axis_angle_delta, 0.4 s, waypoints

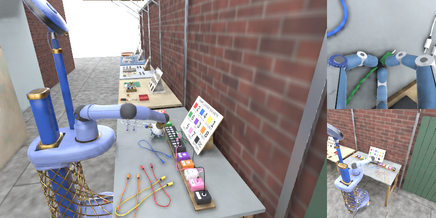R 507 118 847, -25 52 -82, 61 74 28, 16, tips 0 -16 132, 14 8 133, -14 9 132. Base. Camera 344 -1199 1618, 17 91 -38, 98 -19 -2

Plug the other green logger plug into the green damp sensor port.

position: 0.1 0.2 -0.6; rotation: 0.96 -0.28 0.05 0.8; gripper: 0.7; thumb: 0.0 0.7 0.0; index: -0.2 -0.1 0.0; middle: 0.5 -0.5 0.0
base: 0.0 0.0 0.0
